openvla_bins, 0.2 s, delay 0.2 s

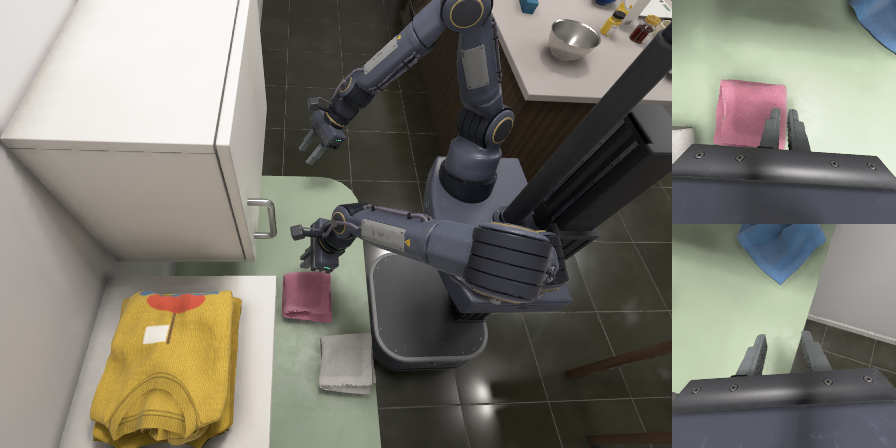R -81 -199 1056, -60 60 52, -42 -80 44, 43. L -73 89 902, -48 43 76, -4 -88 47, 9. Base. Camera 1735, 9 -51 -85

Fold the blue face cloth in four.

131 136 124 128 128 128 100 128 128 128 128 128 128 22 130 119 128
